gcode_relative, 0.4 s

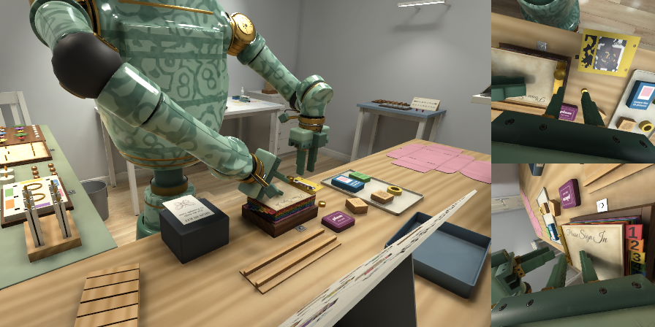R 393 134 896, -1 84 -54, -1 -54 -84, 25. L 386 238 916, -1 1 -100, 4 100 1, 33. Base. Camera 834 -365 1212, -71 60 -36, 64 77 3

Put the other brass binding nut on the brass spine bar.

T1 G91 G1 X0.0 Y0.0 Z0.0 A0.0 B0.0 C0.0 S26.0
T2 G91 G1 X13.3 Y15.9 Z-5.4 A0.0 B-0.4 C45.3 S32.9
